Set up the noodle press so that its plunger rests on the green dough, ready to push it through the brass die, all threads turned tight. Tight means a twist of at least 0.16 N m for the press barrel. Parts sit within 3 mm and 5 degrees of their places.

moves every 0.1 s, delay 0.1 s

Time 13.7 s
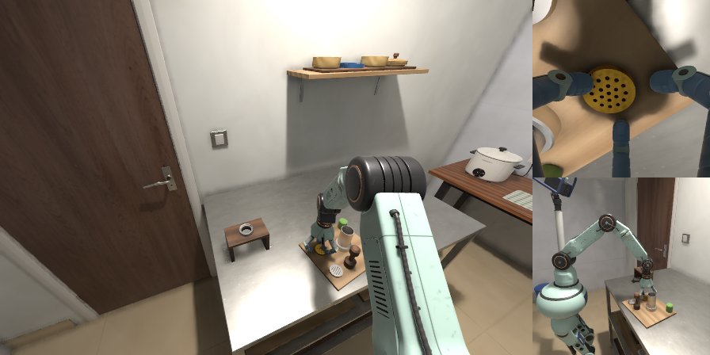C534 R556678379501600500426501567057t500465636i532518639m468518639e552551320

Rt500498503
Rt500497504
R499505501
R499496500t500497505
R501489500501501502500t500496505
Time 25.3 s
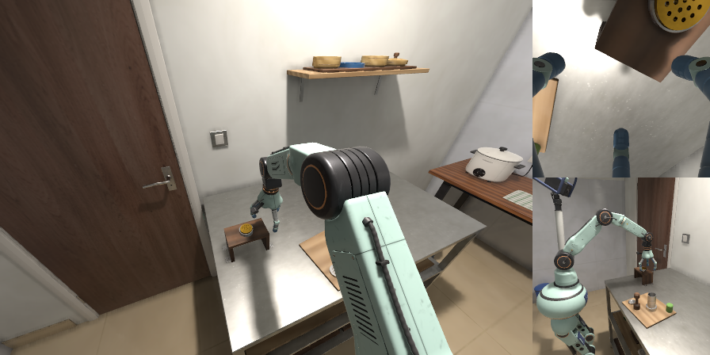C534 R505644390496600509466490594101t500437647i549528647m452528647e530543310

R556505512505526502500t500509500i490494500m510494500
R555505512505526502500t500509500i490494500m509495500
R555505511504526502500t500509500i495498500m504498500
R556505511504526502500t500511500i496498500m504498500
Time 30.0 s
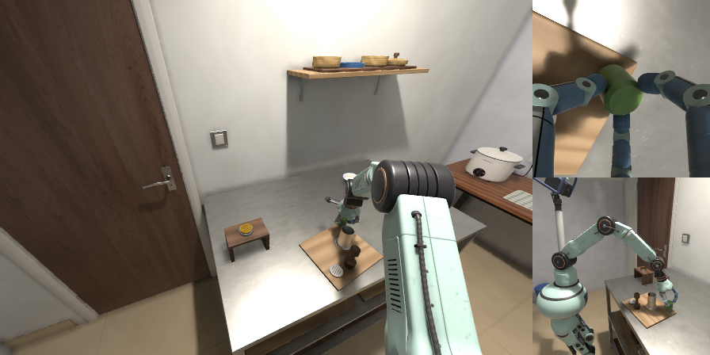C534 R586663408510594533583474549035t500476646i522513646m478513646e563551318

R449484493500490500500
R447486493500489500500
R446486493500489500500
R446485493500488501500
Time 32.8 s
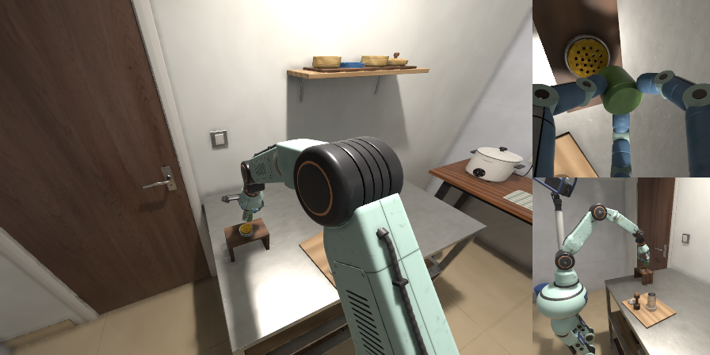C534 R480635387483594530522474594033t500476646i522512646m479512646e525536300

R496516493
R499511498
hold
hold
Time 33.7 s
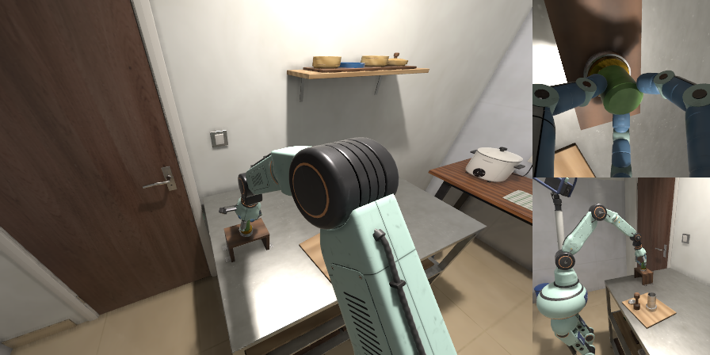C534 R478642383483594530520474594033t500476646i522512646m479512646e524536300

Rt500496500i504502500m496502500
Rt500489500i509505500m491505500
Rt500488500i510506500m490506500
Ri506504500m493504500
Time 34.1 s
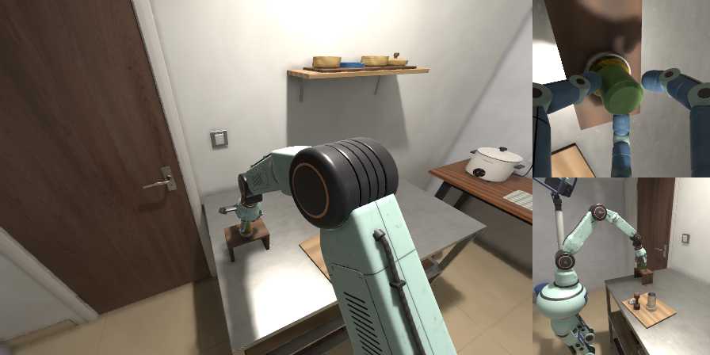C534 R478642383483594530520474594052t500466646i530517646m471517647e524536300

Ri503502500
hold
hold
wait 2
R503490500500497498500t500496500i504502500m496502500
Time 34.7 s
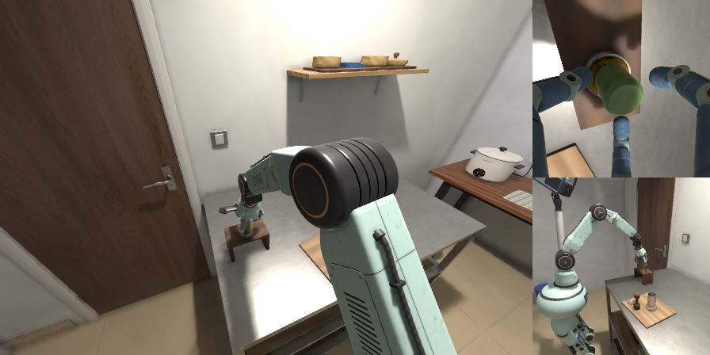C534 R478642383483594530520474594059t500462646i533519646m468519647e523536300

R509481500499494496500
R525484500499492495500
R542493501498492493500
R553500501497493493500
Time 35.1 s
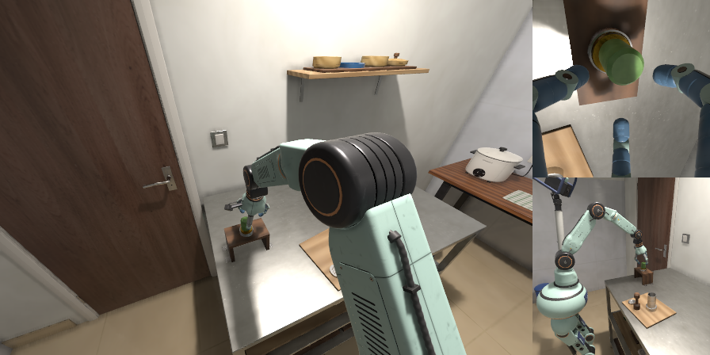C534 R487636383486595528510474596067t500458646i536520646m464521647e526534298

R557504501497493493500
R558506500497492493500
R558506500496492493500
R559506501496492493500
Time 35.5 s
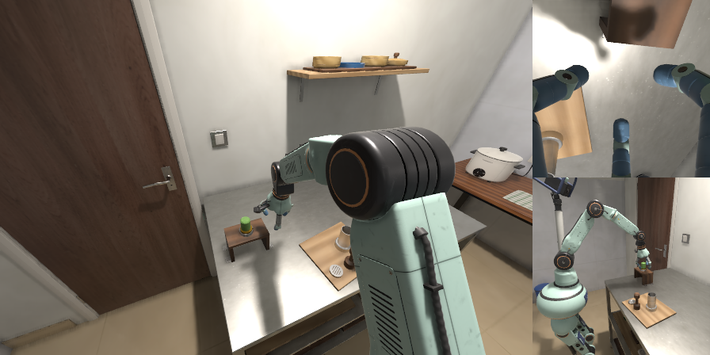C534 R512638383493597522496478597067t500458646i536520646m464521646e535532298

R559506501496492494500
R559506501495492495500
R558506501494492496500
R558506501495491496500
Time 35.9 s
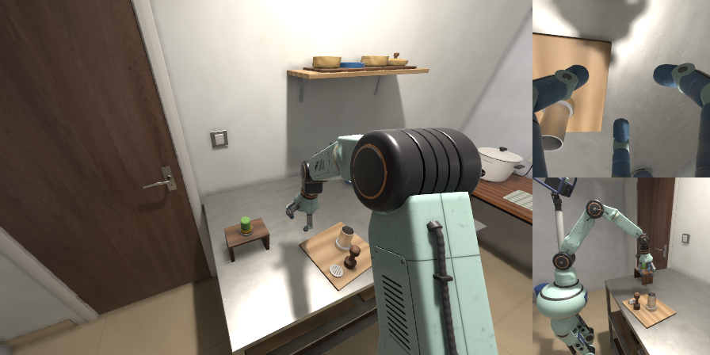C534 R539641384498599514482486597067t500458646i536520646m464521646e544532301

R559506501495491497500
R559506501495491498500
R558506501494490498500
R552505501495490499500
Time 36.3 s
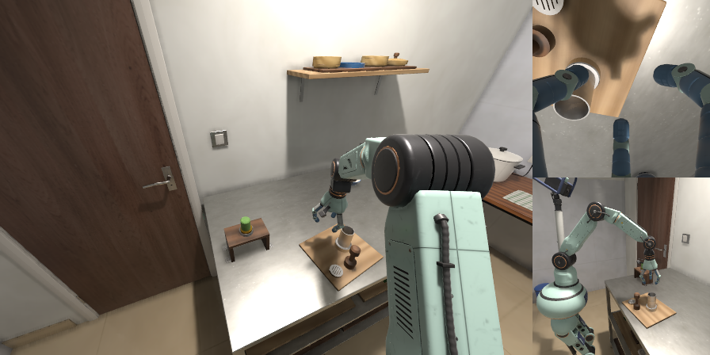C534 R565643384500600506467494594067t500458646i536520646m464521646e554536305

R545504500496491500500
R533503500497494500500
R522503500498496499500
R510502500
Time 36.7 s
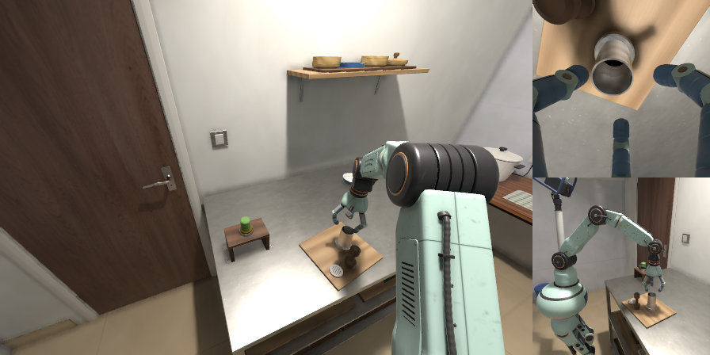C534 R583645384500600500456499590067t500458646i536520646m464521646e563541309

hold
hold
R500511500
R500522499
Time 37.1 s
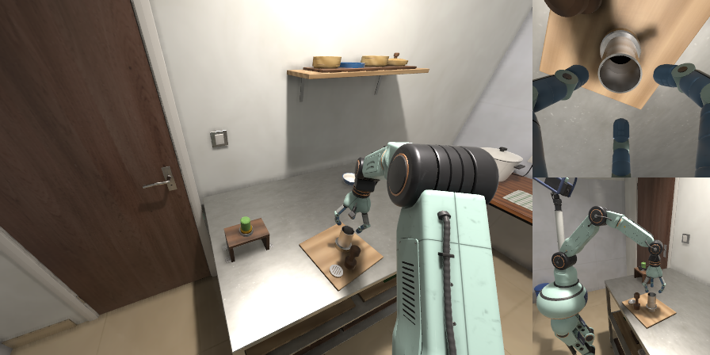C534 R584646384500600500455500590067t500458646i536520646m464521646e564542310

R500528498
R500528498
R500523499
R500515499
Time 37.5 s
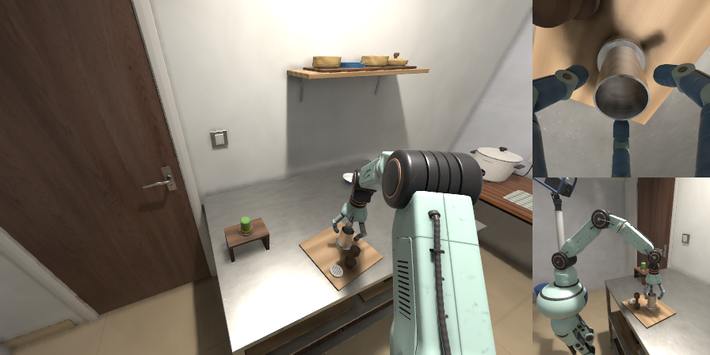C534 R584658383500600500455500590067t500458646i536520646m464521646e565546314

R499507499
hold
hold
hold
Rt500505500i496498500m504498500
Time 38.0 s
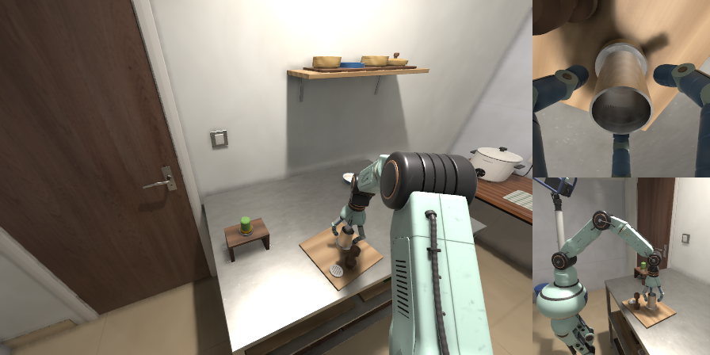C534 R584660383500600500455500590067t500458646i536520646m464521646e565547315

hold
Ri496498500m504498500
Rt500505500i496498500m504497500
Ri496498500m504497500
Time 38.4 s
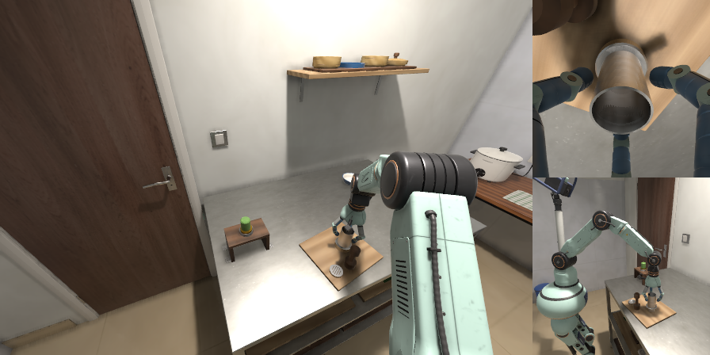C534 R584660383500600500455500590059t500463646i533519646m468519647e565547315

Rt500504500i496498500m504498500
Rt500504500i496498500m504498500
Rt500504500i496498500m504498500
Rt500499500i501500500m504498500
Rt500503499i497498499m504498499
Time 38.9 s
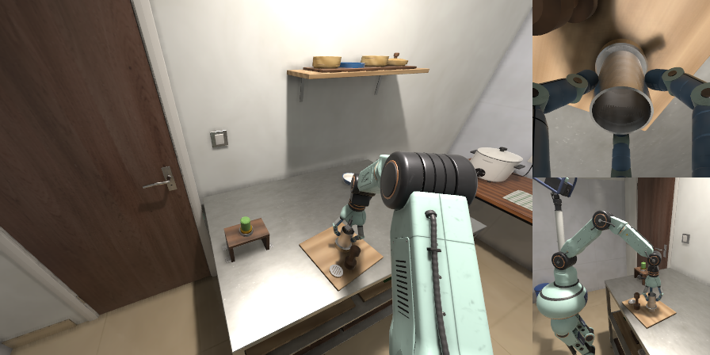C534 R584660383500600500455500590049t500467647i529517647m473516647e565547315

Rt500510497i488493496m511494496
Rt500516495i480489492m518490492
R499494500t500517494i479488491m520488491
R496484500500499501500
R486477500500491501500
R470475500500477500500m519489491
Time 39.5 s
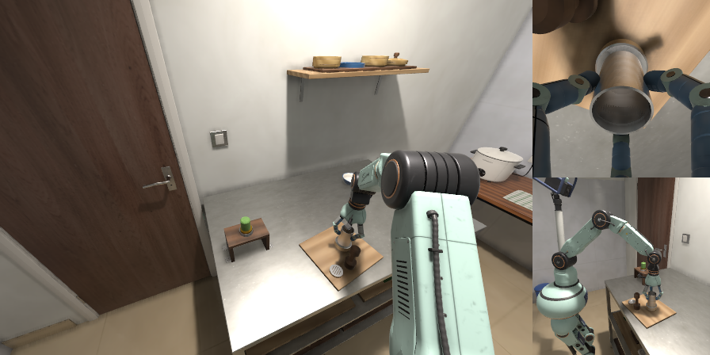C534 R583657383500600500455500589045t500469646i527516646m474515646e565546314

R456475501500465500500
R449476501500459500500
R447477501500457500500
R447478501500457501500
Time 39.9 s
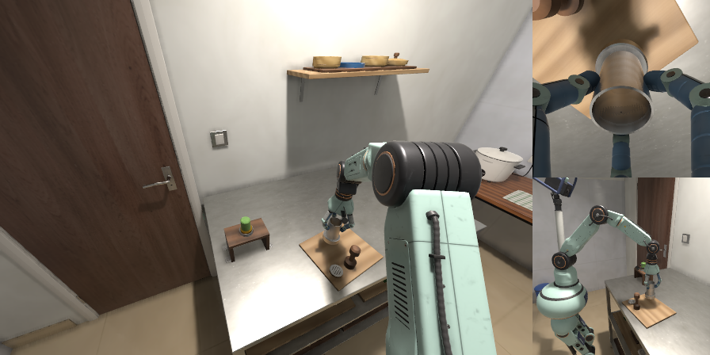C534 R566647383500600500419500558045t500469646i527516646m475515646e556540309

R447478501500457501500
R445477501500456501500
R446478500500457501500
R446477500500456500500
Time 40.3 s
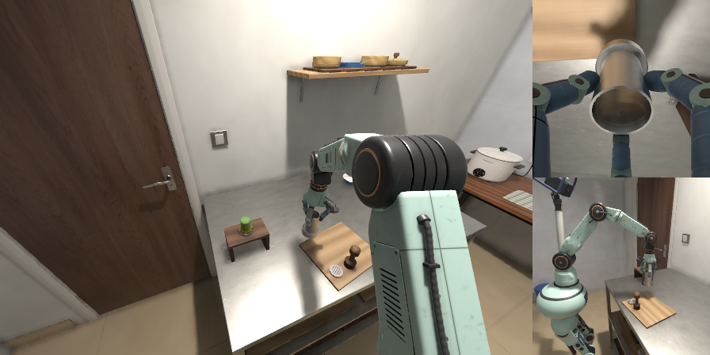C534 R542637384500600500400500495045t500469646i527516646m475515646e546536306

R447477501500457500500i481487491
R446478501499457501500
R446478501499457501500
R446478501500457501500
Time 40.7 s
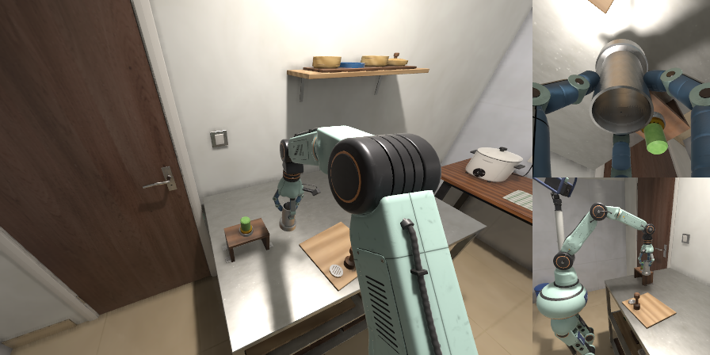C534 R515626384501600500430500428045t500469646i527516646m475515646e534537304

R446478500500458501500
R446478500500458501500
R450480501500461501500
R456485501500466501500
